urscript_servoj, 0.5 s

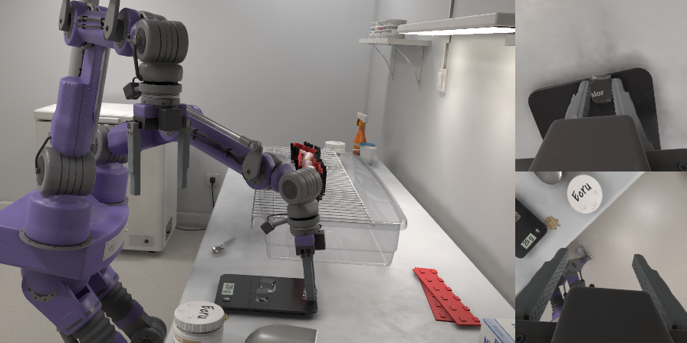R joints 56 2 87 8 85 -9, 232 -534 313, 0 0 -100, -74 -67 0, 80. L joints -42 64 95 -12 75 36, 526 -319 34, 17 -2 -99, -13 -99 0, 26. Torso joints 262. Camera 412 -1460 561, -1 97 -23, 100 3 6
servoj([0.9813, 0.0394, 1.5204, 0.1316, 1.4828, -0.1523]) # right
rq_move(0) # right
servoj([-0.7411, 1.1243, 1.6592, -0.2054, 1.3159, 0.6362]) # left
rq_move(172) # left
set_torso([0.262])

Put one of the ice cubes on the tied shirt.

servoj([-0.7449, 1.0964, 1.6047, -0.2065, 1.3166, 0.6400]) # left
rq_move(201) # left
